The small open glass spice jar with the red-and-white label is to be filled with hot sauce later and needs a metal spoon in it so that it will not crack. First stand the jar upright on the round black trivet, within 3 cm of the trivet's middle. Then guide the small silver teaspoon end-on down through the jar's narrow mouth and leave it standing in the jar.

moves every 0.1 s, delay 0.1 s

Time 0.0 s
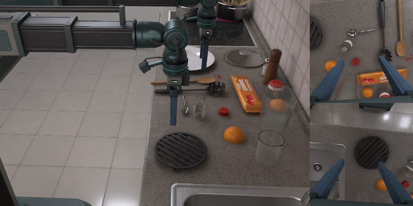C535 R513643440500600500505500600080e488580440 L545643518500600500505500600080e520580521

R499498500 L499498500
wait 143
R497498499 L499498500500500499500
R490498496 L498498499500500496500
R481498493 L497497497500501493500
R472498489 L496496495499501489500
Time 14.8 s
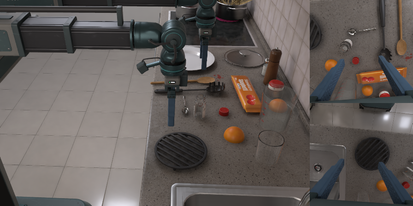C535 R511643439500600500505500600080e487580439 L545643518504600500505500600080e518580521

R466498485 L496494494499501486500
R461498483 L495492494499502483500
R458498483 L494489493499502482500
R457498483 L493487492498502482500
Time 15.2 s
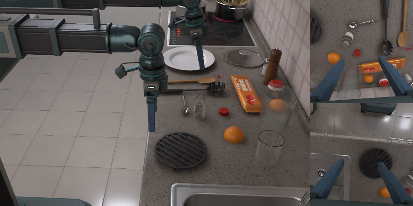C535 R496643432500600500505500600080e473580434 L543641516525597498508500600080e505580520

R458498482 L493484491498502482500
R458499482 L492482490498502482500
R458499482499500500500 L491480490498502482500
R463498485 L490477491498502482500
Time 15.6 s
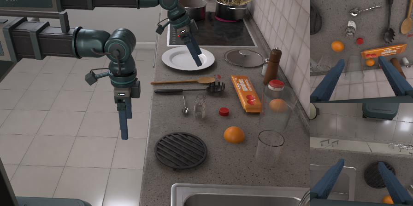C535 R478643424500600501505499600080e456580428 L540635511549587495510500599080e487580518

R470499488 L488475491498501482500
R479499491 L486474490498501482500
R485499494 L485472490498502483500
R492499497 L486474491498502485500
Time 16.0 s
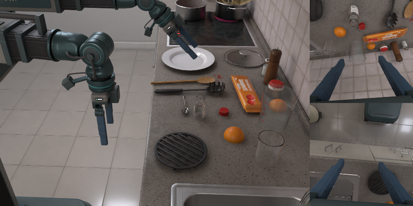C535 R467643419500600500505500600080e443580425 L535624507570571491513500599080e469580517

L487478493498501487500
R499499500 L490482495498501490500
L493487497499501493500
L496493498
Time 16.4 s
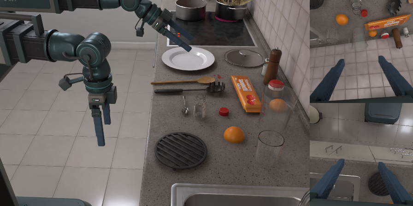C535 R466643419500600500505500600080e441580424 L531616505581558488514500599080e457580516

hold
hold
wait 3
R498499500 L498498501
hold
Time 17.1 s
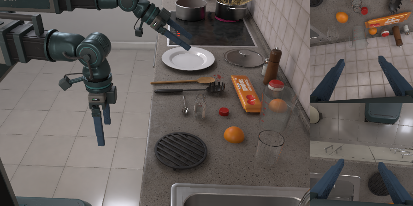C535 R466643419500600500505500600080e441580424 L530615504582556488515500599080e455580516

hold
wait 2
R499501501 L498501500
R499505501e500506500 L498505500e500506500
R499510500e500511500 L499510500e500511500
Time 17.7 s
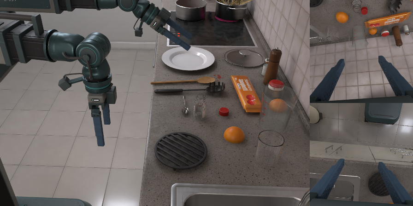C535 R466643419500600500505500600080e441580424 L530616504582556488515500599080e454580516

R499514500e500516499 L499514500e500516500
R499519500e500519499 L499518500e500519500
R499523500e500522500 L499522500e501522500
R499526500e500522500 L499526501e502522500
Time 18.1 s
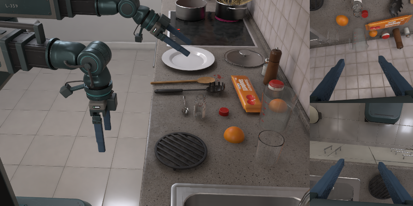C535 R466649419500600500505500600080e441587424 L530622504582556488515500599080e454587516

R499527500e500522500 L499527501e502522500
R499527501e500522500 L499525500e501522500
R499528501e500522500 L499524500e501522500
R499527500e500522500 L498523500e500522500
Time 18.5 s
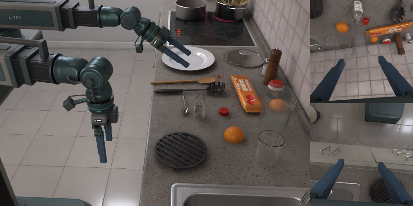C535 R466659419500600500505500600080e441597424 L530633504581558488515500599080e455597516

R499527500e500522499 L499523501e500522500
R499528500e500522500 L499524500e501522500
R499529500e500522500 L499525500e501522500
R499528500e500522500 L499525500e500522500
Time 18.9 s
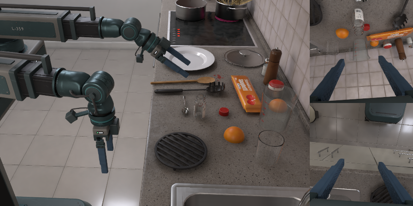C535 R466669419500600500505500600080e441607424 L530643504581558488515500599080e455607516

R499528500e500522500 L499524500e500522500
R499528501e500522500 L499524500e500522500
R499528501e500522500 L499523500e500522500
R499528500e500522500 L499523501e500522500
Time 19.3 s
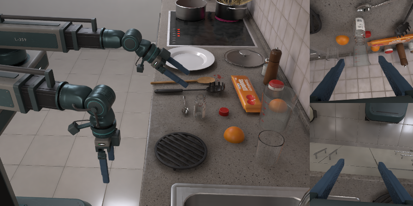C535 R466679419500600500505500600080e441617424 L530653504581558488515500599080e455617516

R499527500e500522499 L499523501e500522500
R499528500e500522500 L499524500e500522500
R499528500e500522500 L499524500e500522500
R499528500e500522500 L498524500e500522500
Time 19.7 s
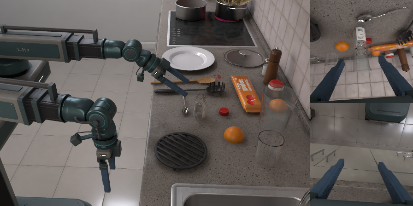C535 R466689419500600500505500600080e441627424 L530663504581558488515500599080e455627516

R499528500e500522500 L498524500e500522500
R499528501e500522500 L499523500e500522500
R499527501e500522500 L500522501e500522500
R499526500e500522500 L499522501e500522500
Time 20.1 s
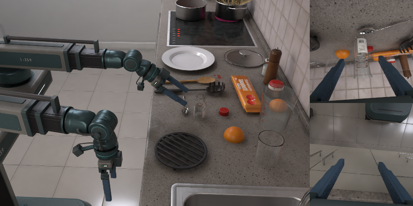C535 R465699419500600500505500600080e441637424 L530673504581558488515500599080e455637516

R499523500e500522499 L499519500e499522500
R499518500e500520500 L499515500e498520500
R499511500e500513500 L499510500e499513500
R499505500e500506500 L499504500e500506500
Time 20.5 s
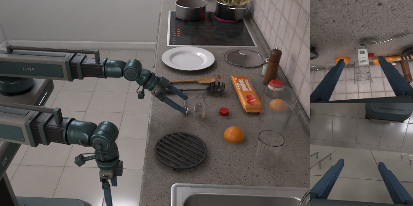C535 R465709419500600500505500600080e441646424 L530682504582556488515500599080e454646516

hold
hold
hold
hold
L507499499
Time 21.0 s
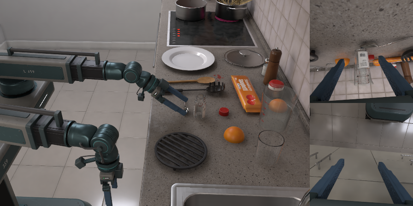C535 R465710419500600500505500600080e441648424 L530683504582556488515500599080e454648516

L516499498
L524499497
L528498496
L526498496
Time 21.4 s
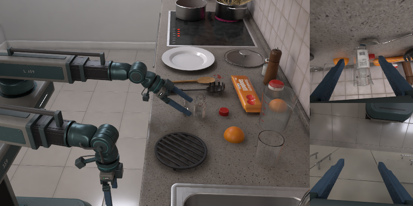C535 R465710419500600500505500600080e441648424 L536683503582556488515500599080e461648515

L522498497
L516498498
L510498499
L504498500
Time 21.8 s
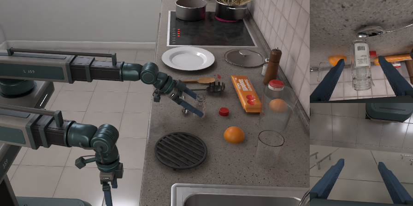C535 R465710419500600500505500600080e441648424 L546683502582556488515500599080e471648514

L501498500
L499498500500500500460
L499498500500500500460
L499498500500500500460
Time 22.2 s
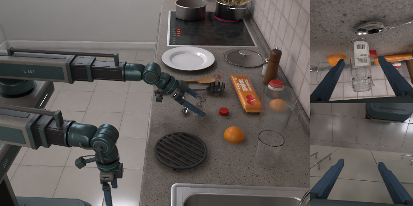C535 R465710419500600500505500600080e441648424 L548683502582556488515500599080e472648514

L499498500500500500460
L499498500500500500460
L499498501500500500460
L499498501500500500490
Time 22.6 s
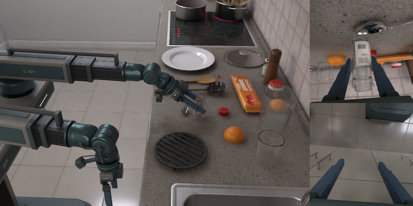C535 R465710419500600500505500600080e441648424 L548683502582556488515500599042e472648513

L499498500500500500490
L499498500500500500490
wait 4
R499496500 L499496500
R499491500e500493500 L499491500e500493500
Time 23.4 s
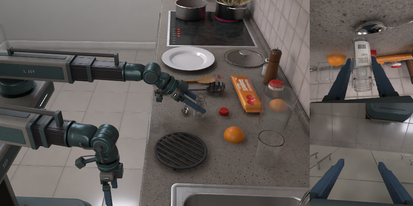C535 R465710419500600500505500600080e441648424 L548683502582556488515500599041e472648514

R499486501e500488500 L498486500e500488500
R499487501e500488500 L498486500e499488500
R499492500
hold
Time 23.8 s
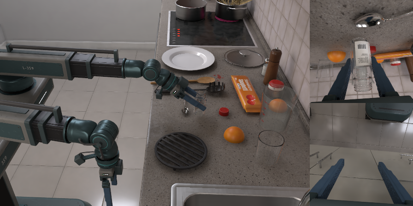C535 R465706419500600500505500600080e441643424 L548679502582556488515500599041e472643514

hold
hold
hold
L495496490500500498500
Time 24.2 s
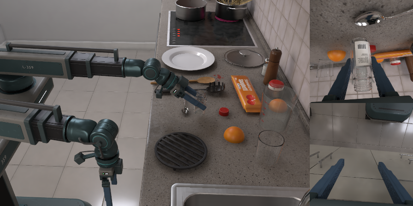C535 R465706419500600500505500600080e441643424 L548679502582556488515500599041e472643514

L490493478499501497500
L485490468499501496500
L482489461499502495500
L480488455499502494500
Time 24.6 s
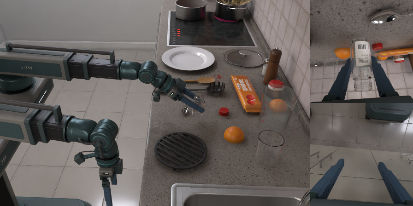C535 R465706419500600500505500600080e441643424 L544677493584553487516500599041e468643507

L479488452499503495500
L478491451499503496500
L477496451
L477502455500502501500
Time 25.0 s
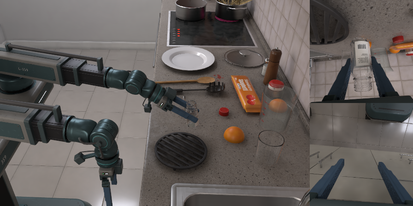C535 R465706419500600500505500600080e441643424 L536673473587547483519500598041e459643493

L478506460501503504500
L482508470501502505500
L487507478501501505500
L493507488501501504500
